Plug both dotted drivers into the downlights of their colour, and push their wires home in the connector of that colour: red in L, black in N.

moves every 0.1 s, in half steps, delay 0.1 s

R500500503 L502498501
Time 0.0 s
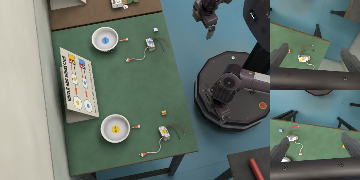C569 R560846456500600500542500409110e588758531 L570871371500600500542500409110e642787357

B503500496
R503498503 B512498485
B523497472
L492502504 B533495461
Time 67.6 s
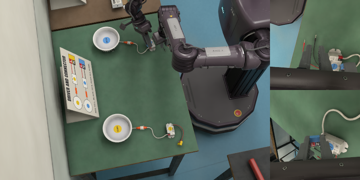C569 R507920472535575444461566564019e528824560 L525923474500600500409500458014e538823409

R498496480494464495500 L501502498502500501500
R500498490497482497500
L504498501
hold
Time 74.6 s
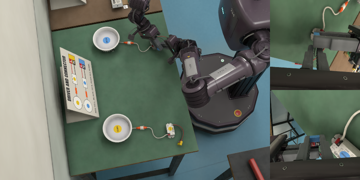C569 R520921468553571453447571547019e524825552 L523921475447571547447429547013e548830376

hold
hold
L510492498e506506489
L517486496500498497500e511510480
L524484496495490493500e506520489
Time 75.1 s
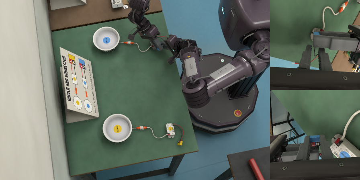C569 R520921468553571453447571547019e524825552 L523921474447571547447429547014e549830375

R500496500 L524486499490480490500e490522515
R497496500 L522496505488472483500e469512557
R494496501 L512502510485466477500e455504592
R494494501 L508504512485462474500e460506605
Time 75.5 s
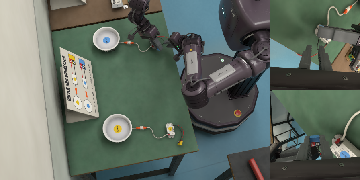C569 R520921468553571453447571547019e524825552 L528918474448576539438435544014e547834379

R496494499 L511504512486456470500e469500607
R494494498 L515504513485450464500e472480606
R497494497 L517504514489450463500e484456595
R498496499 L517506514492450462500e490450575
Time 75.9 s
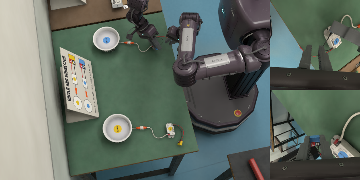C569 R518920468553571453447571547019e524824551 L530920477460591512412459524014e539833402

R501496498e496494492 L517506511495450462500e497458554
Re498504496 L514506511499452463500e500482528
L514512511504458467500e500502510
L511512509506466474500e500502503
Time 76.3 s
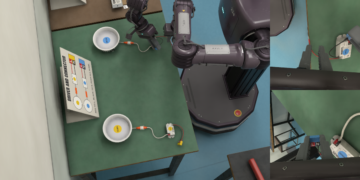C569 R517919468553571453447571547019e523824551 L533922480486599498402486488014e538825414

L507512504504480485500e500502500
L504510501
L503506500501500498500
hold
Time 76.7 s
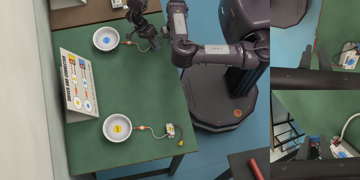C569 R517919468553571453447571547019e524824551 L534924482499600500404499472014e538825415

L503498497500500500500
hold
L503500500
L503506500500498500500
L501514498500494500500
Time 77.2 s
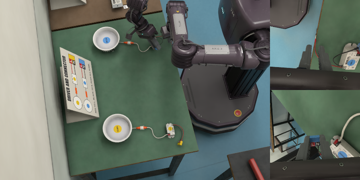C569 R517919468553571453447571547019e524824551 L534925482500600500404500472014e538826415

L500520497500492500500
L500522497500492500500
L501518498
L501512498500496500486
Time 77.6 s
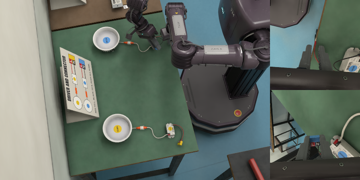C569 R517919468553571453447571547019e524824551 L534929482500600500406500467014e538829415

hold
hold
hold
hold
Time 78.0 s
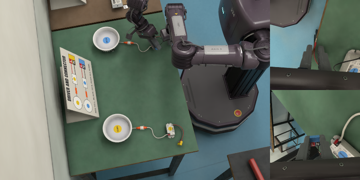C569 R517919468553571453447571547019e524824551 L534930482500600500406500465004e538830415

hold
L504500498
L504494498
L503486497500504503500
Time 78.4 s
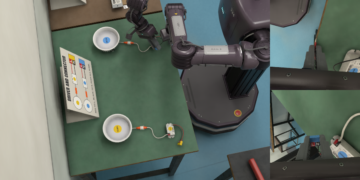C569 R517919468553571453447571547019e524824551 L534930482500600500406500465002e538830415

L498478496498512509500
L497478495494522516500
L495484493495532525500
L492488491496540530500
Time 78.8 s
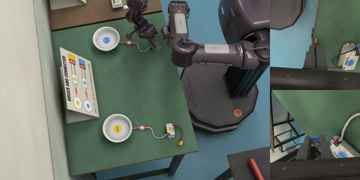C569 R517919468553571453447571547019e524824551 L533926481491600498403491477002e538826416

R503500497 L490488490496544533500e502466507
R504502495 L491488492499544533500e503466500
R505504497 L492488491503544531500e503470484
R505504497 L490488490506544531500
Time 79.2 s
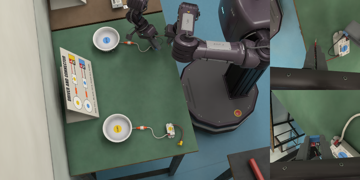C569 R517920468553571453447571547019e523825551 L531924480470595502405470506002e539819417

R507502495 L490488490507544532500
R507502495 L492490491511544530500
R505502497 L491490492516546528500e509472442
R505502497 L491490492517544527500e512470438
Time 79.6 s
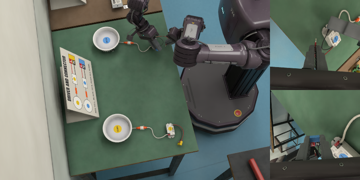C569 R518921467553571453447571547019e523825550 L528922478451584524425445537002e539814410

L492490491517538524500e513488428
L492490491515530520500e512504429
L492492491510518510500e509508451
L497496495505508504500e506506471
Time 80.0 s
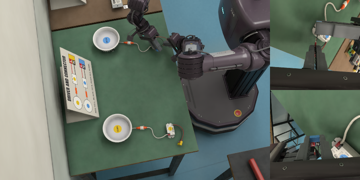C569 R519921467553571453447571547019e523825550 L526920475447571545446430547002e542811396

hold
hold
hold
hold
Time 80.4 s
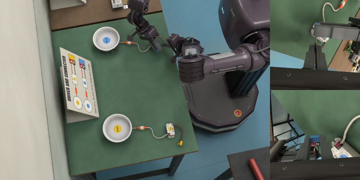C569 R519921467553571453447571547019e523825550 L525920475447570547448429547002e543812392

L501500498499496502500e499510494
R503500500 L501500498495494503500e498520496
L501500498492492506500e497528495
R504498501 L500498497492490506500
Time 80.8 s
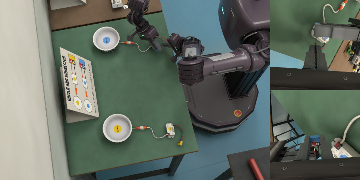C569 R519921467553571453447571547019e523826550 L525920475444571544448429548002e543814392

R504498501 L498498496495490506500
R505498504 L498498496496492505500
R505500504 L498498496497496503500
R506500502 L498498496
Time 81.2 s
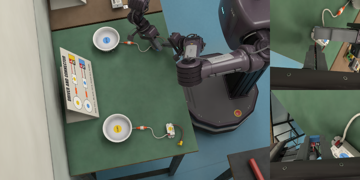C569 R519921468553571453447571547019e524825551 L525920475439570538447429547002e542819392

R507500504 L498500493
R508498506 L495498491
R509498508 L493498489
R512500510 L492500488
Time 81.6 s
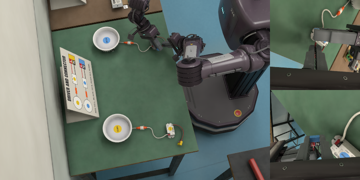C569 R519921468552571452447571547019e524825552 L524920474440570538448429547002e542818392

R514500511 L491500485e504504485
R514500511 L488500483e506510477
R512500510 Le508514475
L490502484
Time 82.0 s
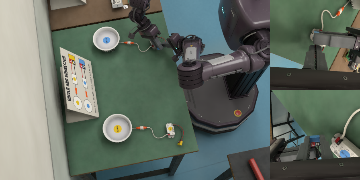C569 R520921469551571452447571547019e525825554 L524920474440570539448429547002e543819389

R512502507 L491502485
R511502506 L493502489
R507500504 L497502495
R503500500 L500500497
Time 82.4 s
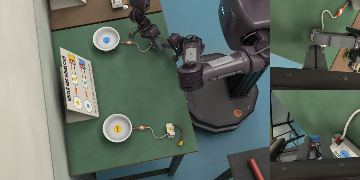C569 R520921468552571452447571547019e525825553 L524920474440570539448429547002e543820388

R500500497 L503500500
R497500495 L506500502
hold
hold
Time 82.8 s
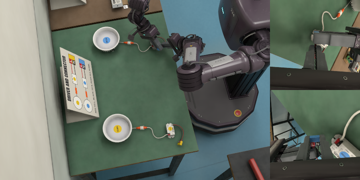C569 R520921468554571454447571547019e524825551 L524920474438570537448429547002e543822389

hold
R501498498 L506496502
R503498500 L503496500501502498512
hold
hold
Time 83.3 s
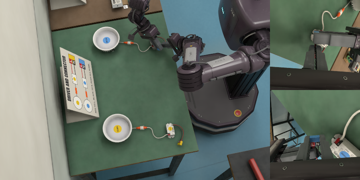C569 R520921468553571453447571547019e524825552 L524920474439570537447429547002e543822388

R503498500
hold
hold
L504498498
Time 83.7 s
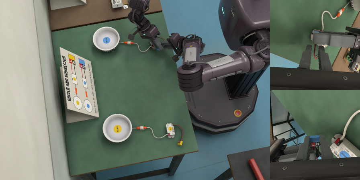C569 R520921468553571453447571547019e524825552 L524920474439570538448429547014e543822388

L510492498
R501500498502500501500 L516486493
R504502498508498509500 L525480476497498495500
R507504498516494518500 L530476457492498488500
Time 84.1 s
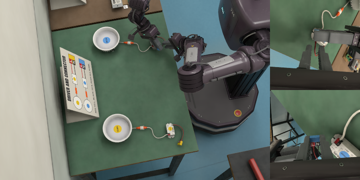C569 R520921468552572454446569548019e524825552 L526918472440571537447430547014e543821387

R511508493524490530500 L529478428485496477500
R512512492532486540500 L525482404481494469500e540454439
R512512492536484545500 L524484393480492465500
R511512493534484546500 L524484393479492462500
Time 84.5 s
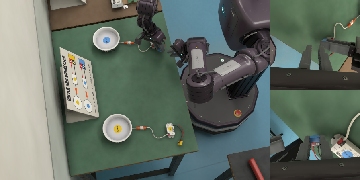C569 R522924467535590474428543554019e522819546 L532913455453584527434446552014e550815375

R509512495532486547500 L524482393481492461500
R511514496527488543500e495474415 L524484398485492462500
R508514496517492530500 L521488418487492469500
R504514498509496515500 L514490442491494477500e530506470
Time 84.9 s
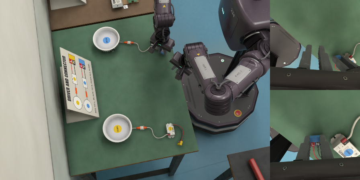C569 R524927466504600498414505551019e520812528 L537910433477596513419474553014e563807361

R503514503503498505500 L507494472495496488500
R502512504502498501513
R502506504500500500500
hold
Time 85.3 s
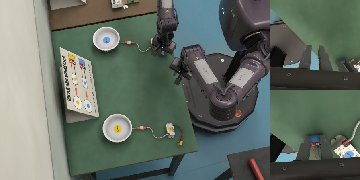C569 R524930466500600501413500549019e520812523 L538909427485598510416482552014e567807357

hold
hold
hold
R502496501 L502496501500500500528
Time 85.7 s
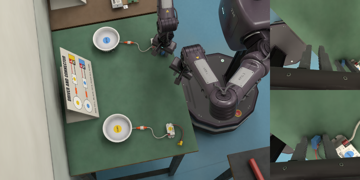C569 R524930466500600500413500550032e520813523 L538909427485598510416482552014e567807357

R502488501 L502486501
R502478501500500500503 L502476501500500500540
R502466507500504500500 L502472501500500500540
R502456517500510500512 L502474501498500499540
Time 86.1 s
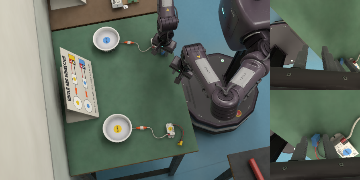C569 R524928466500600500413500550032e520811523 L538906427485598510416482552028e568806357

R502450535500524500500 L502484501497500500527
R503450557500538500520 L502494504
R502450567500546500500 L502498504500500500500
R501450571500550500510
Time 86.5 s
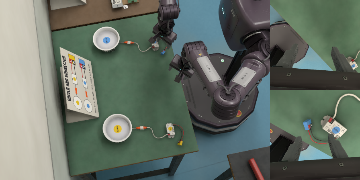C569 R524916475500600500427500568054e523805534 L538903427485598509416482552070e569804357

R503450572500550500500e533476582
R502452569500548500506e539476576
R501462555500540500500e533488558
R502474538501528498500
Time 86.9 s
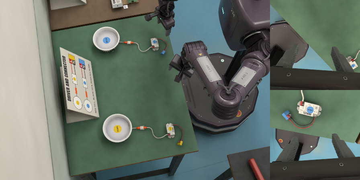C569 R524906489500600499454500589070e530800553 L538903427485598509416483552070e569804357

R502486520
R502496504502504501500
hold
hold
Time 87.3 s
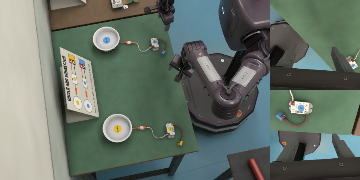C569 R524903494500600500466500594070e533799559 L538903427485598509416483552070e569804357

R502498501500498500500
hold
hold
L500498503
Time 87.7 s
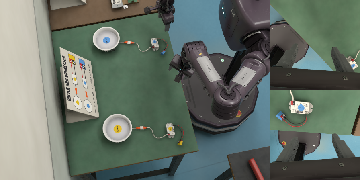C569 R524903494500600500465500594070e533799559 L538903427485598509416483552070e569804357

hold
hold
hold
hold
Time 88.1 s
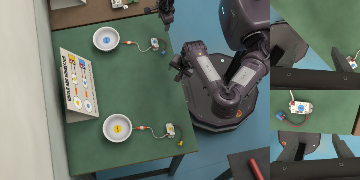C569 R524903494500600500465500594070e533799559 L538903427485598509416483552070e569804357

hold
hold
hold
hold
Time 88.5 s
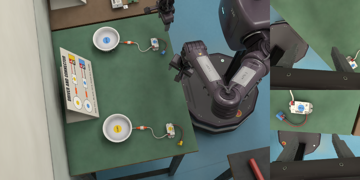C569 R524903494500600500465500594070e533799559 L538903427485598509416483552070e569804357

hold
hold
hold
hold
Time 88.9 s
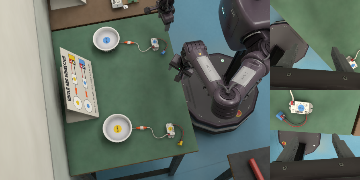C569 R524903494500600500465500594070e533799559 L538903427485598509416483552070e569804357

done
